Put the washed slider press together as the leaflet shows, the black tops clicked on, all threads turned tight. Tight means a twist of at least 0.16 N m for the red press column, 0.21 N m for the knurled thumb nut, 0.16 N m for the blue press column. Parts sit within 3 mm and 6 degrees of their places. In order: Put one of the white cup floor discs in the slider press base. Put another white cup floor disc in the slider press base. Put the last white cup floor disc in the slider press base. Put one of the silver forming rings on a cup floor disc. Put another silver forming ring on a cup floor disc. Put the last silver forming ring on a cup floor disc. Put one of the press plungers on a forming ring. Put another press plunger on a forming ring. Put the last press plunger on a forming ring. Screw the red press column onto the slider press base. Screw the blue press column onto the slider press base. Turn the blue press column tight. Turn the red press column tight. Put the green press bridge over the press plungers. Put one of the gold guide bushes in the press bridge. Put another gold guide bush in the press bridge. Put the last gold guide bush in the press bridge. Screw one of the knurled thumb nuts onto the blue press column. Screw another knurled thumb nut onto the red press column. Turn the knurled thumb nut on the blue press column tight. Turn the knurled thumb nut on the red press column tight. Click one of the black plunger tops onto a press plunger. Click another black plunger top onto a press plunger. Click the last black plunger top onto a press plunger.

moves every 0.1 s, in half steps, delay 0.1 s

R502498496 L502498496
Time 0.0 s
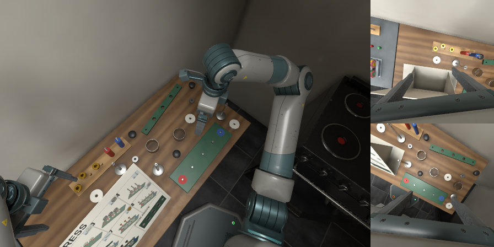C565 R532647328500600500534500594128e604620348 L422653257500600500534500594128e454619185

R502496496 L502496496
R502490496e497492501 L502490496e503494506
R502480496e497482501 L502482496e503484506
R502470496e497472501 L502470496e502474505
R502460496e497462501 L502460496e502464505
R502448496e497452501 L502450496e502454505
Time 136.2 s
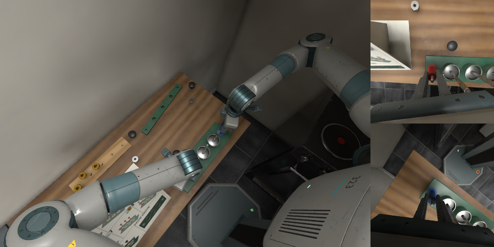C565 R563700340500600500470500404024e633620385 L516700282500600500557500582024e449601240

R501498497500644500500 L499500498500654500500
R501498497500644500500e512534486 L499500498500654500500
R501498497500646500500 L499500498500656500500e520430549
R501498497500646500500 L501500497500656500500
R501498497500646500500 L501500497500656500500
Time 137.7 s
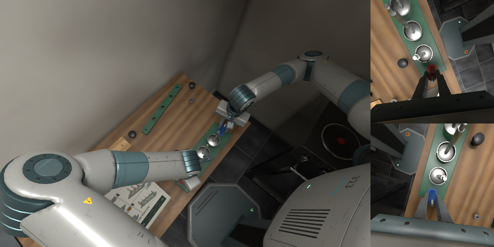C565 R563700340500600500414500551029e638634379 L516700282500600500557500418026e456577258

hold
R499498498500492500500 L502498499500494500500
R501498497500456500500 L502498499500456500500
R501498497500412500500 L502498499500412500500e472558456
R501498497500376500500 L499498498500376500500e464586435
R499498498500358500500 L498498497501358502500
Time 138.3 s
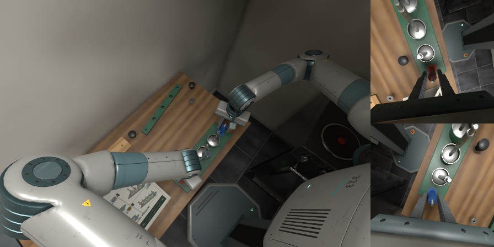C565 R563700340500600499407500536035e638633380 L516700282500600499570499429035e455580256

R499498498500352500500e483458519 L497500495501352502500
R502498499500350500500 L500500496501350502500
R503498498500350500500 L501500497500350500500
R503498498500350500500e484460516 L502500499500350500500
R501498497500350500500 L499498498500350500500
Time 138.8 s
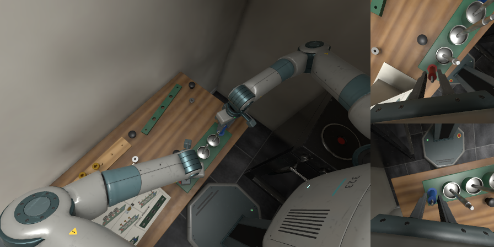C565 R563700340501600500418500443035e635625383 L516700282500600500598500517035e450596244

R501498497498350501500 L501498497501350502500e495558464
R501498497498350501500 L501498497501350502500
R501498497498350501500e482458513 L501500497501350502500
R502498499500350500500 L501500497500350500500
R502498499500350500500 L501500497500350500500e503556466
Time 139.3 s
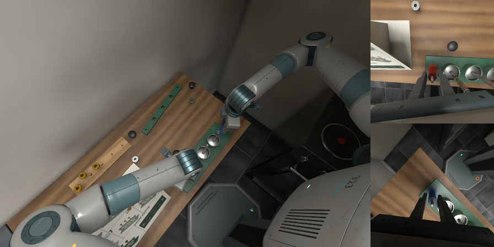C565 R563700340500600500504500400035e633618386 L516700282500600500538500593035e449608237

R501498497500350500500 L501500497500350500500
R501498497500350500500 L501500497501350502500
R501498497500350500500e477460509 L501500497501350502500e508554470
R502498499500350500500 L502498499501350502500
R501498497500350500500 L502498499501350502500
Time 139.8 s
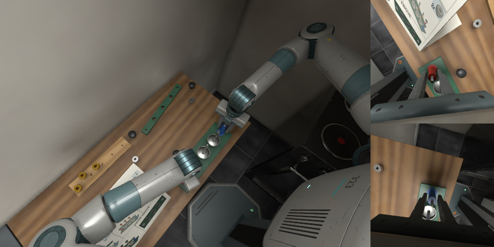C565 R563700340500600500587500450035e629611388 L516700282500600499442501582035e450619231

R501498497500350500500e475458508 L501498497501350502500e512548474
R501498497500354500500 L501500497501354502500e508538479
R502498499500358500500 L499498498501358502500
R502498499500358500500 L502500499500358500500
R502498499500356500500e472456503 L502498499500356500500e517548478
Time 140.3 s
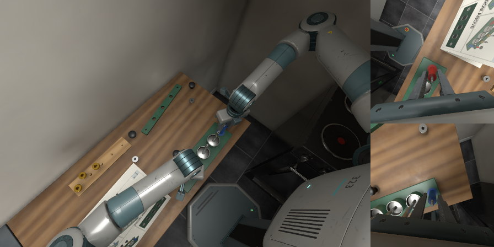C565 R563700340499600500589500545035e625603390 L516700282500600500400500496035e452628226

R499498498500352500500 L502500499500352500500
R499498498500354500500 L501498497501354502500
R502498499502386499500 L500500496501386502500
R502498499502430499500 L501500497501430502500
hold
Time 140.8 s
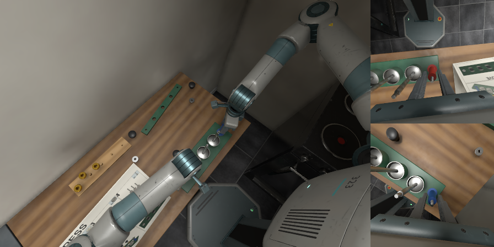C565 R563700340499600500515500599035e620595390 L516700282500600500445500417035e456638222

R501498497500490500465 L502498499500490500465
hold
hold
hold
R502498499500504500500 L501498497500502500500
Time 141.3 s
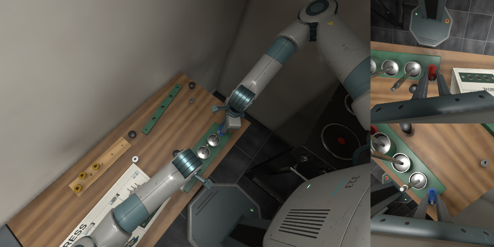C565 R563700340500600500502500600024e619594390 L516700282500600500457500410024e457640221

R502498499500536500500 L501498497500534500500
R502498499500578500500 L501498497500576500500e483466515
R502498499500614500500e521530499 L501498497500614500500
R502498499500634500500 L501498497500632500500
R502498499500642500500 L501498497500640500500
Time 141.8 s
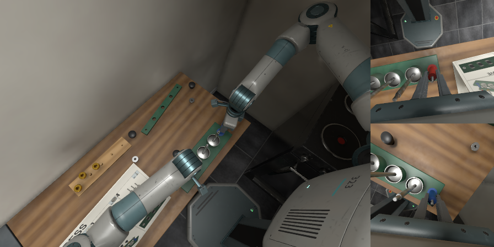C565 R563700340500600500540500592024e621597390 L516700282500600500426500433024e455636223

R502498499500644500500 L501498497500642500500
R502498499500646500500e523540496 L501498497500642500500e480444526
R502498499500646500500 L501498497500642500500
R502498499500646500500 L501498497500642500500
R502498499500646500500e519536493 L501498497500642500500e486442527
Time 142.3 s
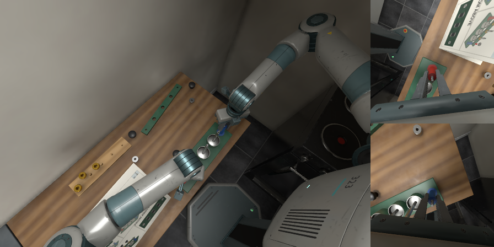C565 R563700340500600500598500519024e626604389 L516700282500600500402500521024e451626227

R502498499500646500500 L501498497500644500500
R502498499500646500500 L501498497500644500500
R502498499500646500500 L499498498500644500500
R502498499500646500500e515536491 L499498498500642500500e491442528
R502498499500646500500 L499498498500642500500
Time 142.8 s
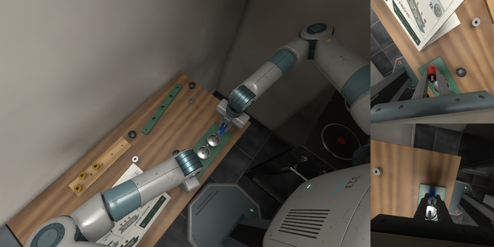C565 R563700340500600500571500429024e630612388 L516700282500600500461500592024e449616233

R502498499500646500500 L499498498500642500500
R502498499500646500500e514534489 L499498498500642500500e498440532
R501498497500646500500 L499498498500644500500
R501498497500646500500 L499498498500644500500
R501498497500646500500 L499498498500644500500e504440535
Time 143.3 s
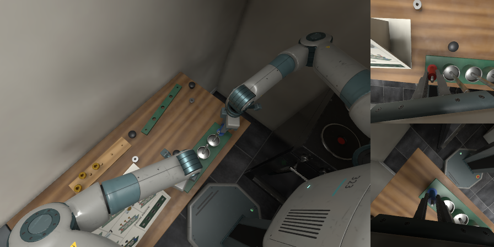C565 R563700340500600500481500402024e633619386 L516700282500600500553500585024e449605239

R501498497500646500500 L499498498500642500500
R501498497500646500500e511532487 L499498498500642500500
R501498497500646500500 L499498498500642500500e513436541
R501498497500646500500 L499498498500642500500
R501498497500646500500 L499498498500642500500
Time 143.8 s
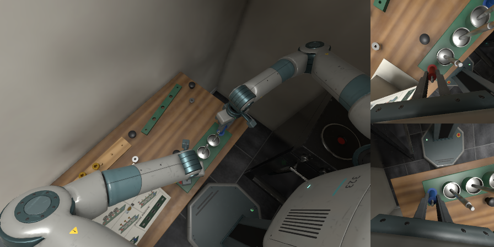C565 R563701340500600500408500461024e636626383 L516700282500600500600500506024e450594246

R501498497500646500500e508530486 L501498497500644500500e523436547
R501498497500646500500e510538482 L502498499500644500500
R501498497500642500500 L501498497500640500500
R501498497500610500500 L501498497500608500500
R501498497500568500500 L501498497500566500500
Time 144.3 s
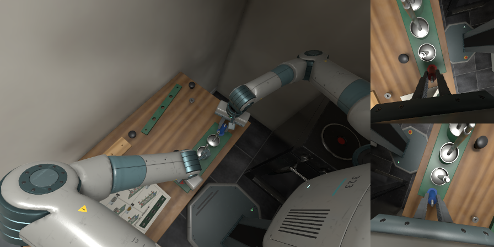C565 R563701340500600500416500554024e638633380 L516700282500600500563500422024e454581255

L501498497500530500500
hold
hold
hold
R501498497500500500511 L501498497500500500511
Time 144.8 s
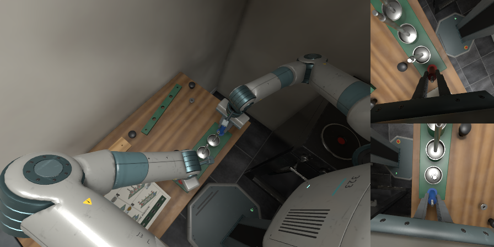C565 R563701340500600500428500570024e639636378 L516700282500600500546500411024e456578257

hold
hold
hold
R500498500500498500500 L501500497500498500500
R500498500500464500500 L501500497500464500500
R501498497500418500500 L501500497500418500500e482532474
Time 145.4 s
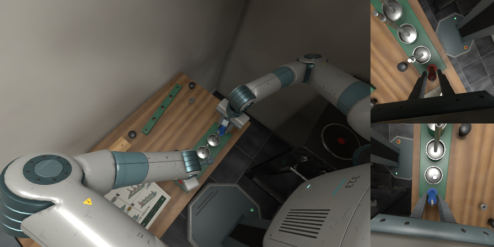C565 R563701340500600500428500569035e639636378 L516700282500600500547500412035e456578257

R501498497500378500500e494482510 L502498499500378500500e470564450
R500498496500358500500e485458523 L501498497500358500500e465590433
R501498497500350500500 L501498497500350500500
R501498497500348500500 L498500497501348502500
R502498499500348500500e484454521 L499500498501346502500
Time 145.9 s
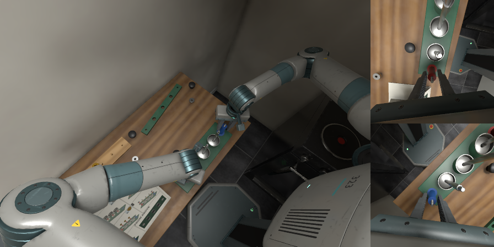C565 R563701340500600500400500496035e637631381 L516700282500600499596499473035e451589249

R502498499500348500500 L501500497501346502500
R502498499500346500500 L501498497500346500500
R501498497500346500500 L501498497500348500500e494560459
R501498497500346500500 L501500497500348500500
R501496497500346500500e481456516 L501500497501348502500
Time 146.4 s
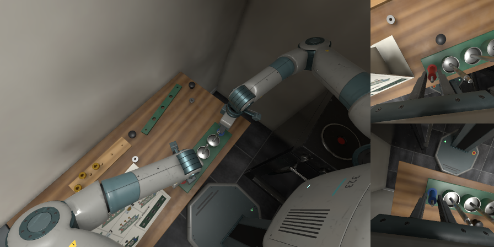C565 R563701340500600500452500412035e634623384 L516700282500600499573500568035e449603239

R502498499500346500500 L501500497501346502500
R502498499499346498500 L501498497501346502500e503558466
R502498499499348498500 L499498498500346500500
R501498497499348498500 L499498498500346500500
R501498497498348501500e480458510 L499500498501346502500e509556469
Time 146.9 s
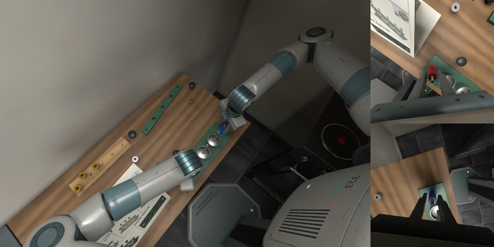C565 R563701340500600501550500414035e631615387 L516700282500600499479501598035e449615233

R501498497498346501500 L502500499501348502500
R501498497500350500500 L502500499501350502500
R501498497500354500500 L502500499501354502500e512546477
R501498497500354500500 L501500497501354502500e509536480
R502496499500352500500 L501498497501352502500
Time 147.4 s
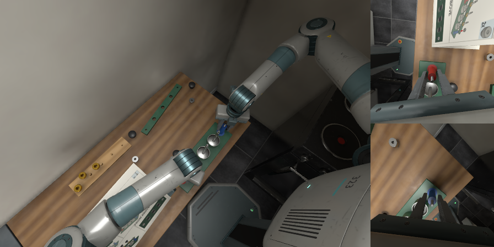C565 R563701340500600500600500496035e627608389 L516700282500600499406500534035e452626227

R502498499500350500500e474454506 L501498497500350500500
R502498499500348500500 L502498496500348500500
R501498497500348500500 L501500497500348500500e522554475
R501498497500346500500 L502500499501348502500
R501498497500346500500 L502500499501346502500
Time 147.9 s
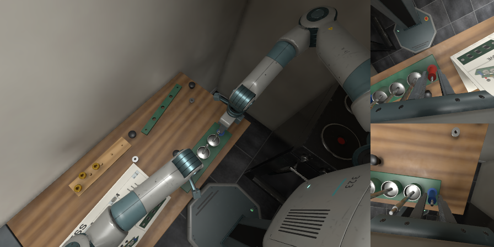C565 R563701340499600500556500583035e623600390 L516700282501600499421500439035e455635223

R502498499500348500500e462450499 L502498499501346502500
R502498499500376500500 L501498497500374500500
R500496500500420500500 L501498497500420500500
hold
R501498497502486499465 L501500497500486500465
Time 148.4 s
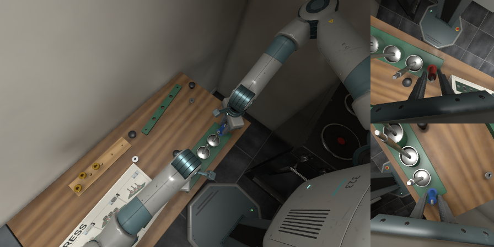C565 R563701340500600499477500597035e618591390 L516700282501600500492500400035e460645218

hold
hold
R502498499500500500500
hold
R502498499500528500500 L501500497501530502500e490482511
R502500499500574500500 L501500497501574502500
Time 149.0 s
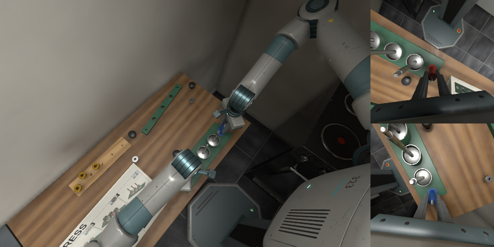C565 R563700340500600500473500596024e617591390 L516700282501600500496500400024e461646218

R502500499500616500500 L501500497501616502500
R502500499500640500500 L501500497501640502500
R502500499500650500500e527544498 L501500497501650502500
R501500497500652500500 L501500497501652502500
R501500497500654500500 L501500497501654502500e475438529
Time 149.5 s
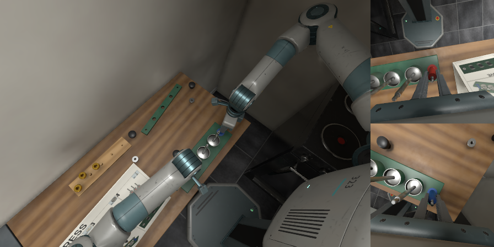C565 R563700340500600500549500587024e622597390 L516700282500600500427500432024e456638222

R502500499500654500500 L501500497500654500500
R502500499500654500500 L501500497500654500500
R502500499500654500500e521542492 L501500497502654499500
R502500499500654500500 L501500497502654499500
R502500499500654500500 L501500497502654499500e483438526
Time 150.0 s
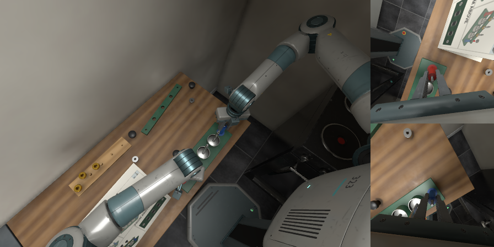C565 R563701340500600500600500503024e626606389 L516700282500600499404500528024e452627227

R502500499500654500500 L501500497502652499500
R502500499500654500500e518538492 L501500497500652500500
R502500499500654500500 L499500498500652500500
R502500499500654500500 L499500498500654500500
R502500499500654500500 L499500498500654500500e493438532
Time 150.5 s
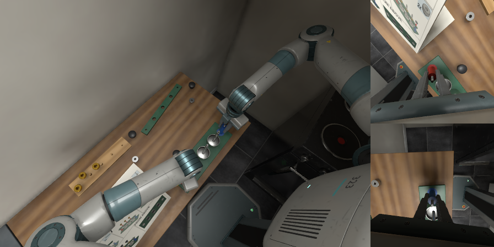C565 R563701340500600500554500416024e630613387 L516701282500600500474500597024e449616233

R502500499500654500500 L499500498500654500500
R501498497500654500500e513536487 L499500498500654500500
R501498497500654500500 L499500498500654500500
R501498497500654500500 L499500498500654500500
R501500497500654500500e514538485 L499500498500654500500e506434541
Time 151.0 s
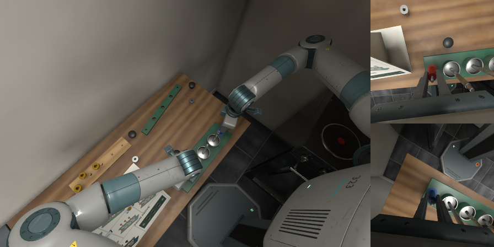C565 R563701340500600500456500410024e634621385 L516701282500600500569500572024e449604239

R501500497500654500500 L499500498500652500500
R501500497500654500500 L499500498500652500500
R501500497500654500500e513538483 L499500498500652500500
R501500497500654500500 L501500497500654500500
R501498497500654500500e506526487 L501500497500654500500e524430553
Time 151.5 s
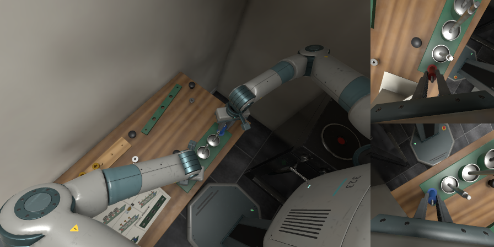C565 R563701340500600500400500492024e637629382 L516701282500600500598500478024e450592247

R501498497500654500500e511542479 L501500497500654500500
R501498497500624500500 L501500497500626500500
R501498497500580500500 L501500497500580500500
L501498497500538500500
R501498497500514500500
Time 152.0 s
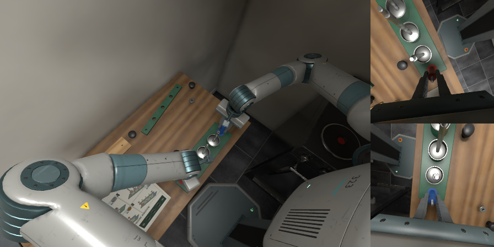C565 R563701340500600500427500568024e639636378 L516701282500600500549500413024e455580255

hold
hold
R501498497500500500511 L501498497500500500511
hold
hold
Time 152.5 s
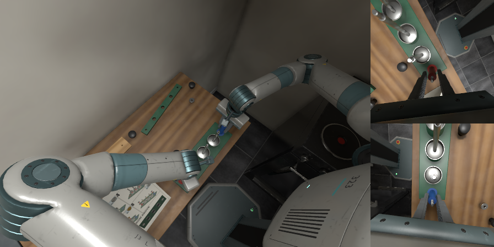C565 R563701340500600500429500571035e639637378 L516701282500600500546500411035e455579256

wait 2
R499500498500472500500 L502500499500472500500
R499498498500428500500 L502500499500428500500
R501498497500386500500e490466518 L501500497500386500500
R501498497500360500500 L498500497500362500500
R501498497500352500500 L498500497501352502500e476566452
